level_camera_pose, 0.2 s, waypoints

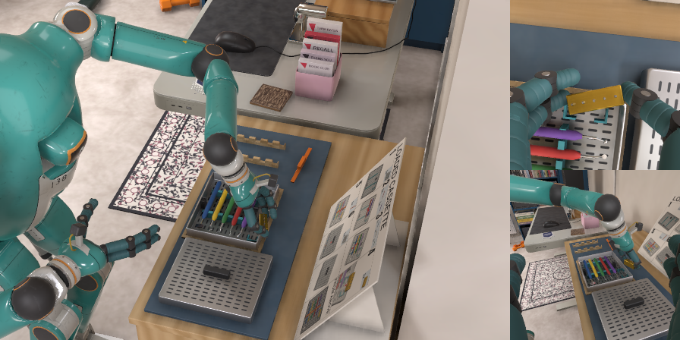R -255 1064 1009, 52 7 85, 85 1 -52, 126, tips 0 -75 146, 12 74 147, -12 74 147. L 24 1295 1222, 43 90 -6, -21 4 -98, 40, tips 0 31 145, 12 -21 145, -12 -30 147. Base. Camera 2110, 0 68 73, 100 0 0
R436766502552507585585501448126t500500500i500500500m500500500 L506824556543590494479504402040t500500500i500500500m500500500 B500500500

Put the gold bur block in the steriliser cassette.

L501824558536591480455498411023t500488497i500504499m500514497
